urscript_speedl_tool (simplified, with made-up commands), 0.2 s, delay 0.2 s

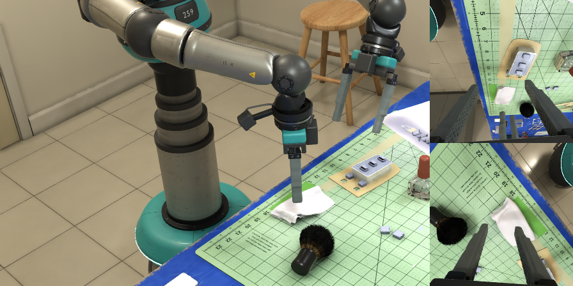R 73 737 1000, 0 100 -1, 6 1 100, 45. L 213 713 1172, -33 86 -39, 76 0 -65, 80. Camera 1571, -6 53 85, 99 10 0

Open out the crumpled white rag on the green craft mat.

right: speedl(in_tool([-0.034, 0.003, -0.004, 0.03, -0.02, -0.73]), a=5)
right: rq_move(89)
left: speedl(in_tool([0.000, 0.000, 0.000, 0.00, 0.00, 0.00]), a=5)
left: rq_move(0)
